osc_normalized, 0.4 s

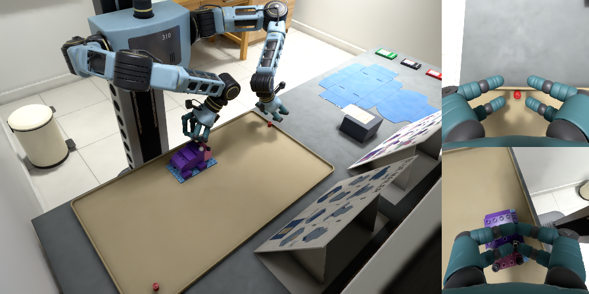R 360 -51 116, -17 -61 -78, -96 26 0, 0, tips 19 -6 109, 19 7 108, -19 11 110, -19 -11 110. L 405 350 56, -1 50 -87, 100 0 -1, 30, tips 19 23 109, 19 -23 109, -19 -23 109, -19 23 109. Base. Camera 988 -468 805, -53 48 -70, 64 77 4

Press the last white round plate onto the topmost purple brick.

[0.000, 0.000, 0.000, 0.000, 0.000, 0.000, 1.00, 0.000, 0.000, 0.000, 0.000, 0.000, 0.000, 0.000, 0.000, 0.000, 0.000, 0.000, 0.000, 0.000, -0.008, 0.001, 0.000, 0.000, 0.000, 0.47, 0.000, 0.000, 0.000, 0.000, 0.000, 0.000, 0.000, 0.000, 0.000, 0.000, 0.000, 0.000, 0.000, 0.000, 0.000]
